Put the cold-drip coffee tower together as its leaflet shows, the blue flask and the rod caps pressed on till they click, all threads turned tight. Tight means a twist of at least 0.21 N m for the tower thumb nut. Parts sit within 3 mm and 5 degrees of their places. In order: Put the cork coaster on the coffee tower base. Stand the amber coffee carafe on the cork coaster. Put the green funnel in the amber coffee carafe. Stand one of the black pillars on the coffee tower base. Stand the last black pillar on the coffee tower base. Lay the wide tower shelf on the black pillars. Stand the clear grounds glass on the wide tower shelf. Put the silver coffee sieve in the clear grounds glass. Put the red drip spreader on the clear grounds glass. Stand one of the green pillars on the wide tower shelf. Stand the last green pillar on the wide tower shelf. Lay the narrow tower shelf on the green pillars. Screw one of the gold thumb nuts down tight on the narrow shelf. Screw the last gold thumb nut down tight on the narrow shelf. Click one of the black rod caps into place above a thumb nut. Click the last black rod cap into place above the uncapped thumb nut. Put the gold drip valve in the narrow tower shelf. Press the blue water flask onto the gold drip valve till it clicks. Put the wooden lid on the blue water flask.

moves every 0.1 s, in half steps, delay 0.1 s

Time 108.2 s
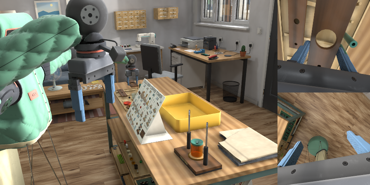C519 R473559393500600500455500411110e363559365 L483657784500600500596500528066e361583754

L529434410
L529438410
L528438406
L526438407
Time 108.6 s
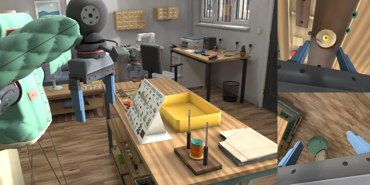C519 R473559393500600500455500411110e363559365 L489644765500600500596500528066e364582754

L526436410
L527436409
Re507496502 L527438409e545488494
L527438409500498500500e549486493
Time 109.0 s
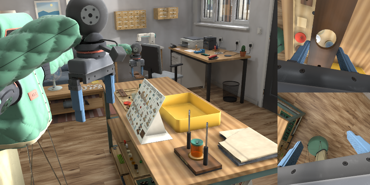C519 R473559393500600500455500411110e363560365 L495631745500600500596500528066e370581753

L529434404e556486489
L526436404e558486488
L526440410e559486486
L527440409e562482484
